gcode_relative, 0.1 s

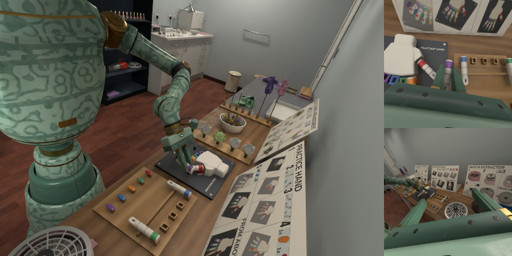R 370 -356 361, 69 70 -20, 72 -70 5, 110. L 537 204 90, 62 -2 -78, -4 -100 -1, 17. Base. Camera 802 -255 572, -44 73 -53, 78 60 18

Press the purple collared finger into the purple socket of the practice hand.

T2 G91 G1 X-8.4 Y21.9 Z0.6 A0.0 B-0.2 C-1.7 S0.0
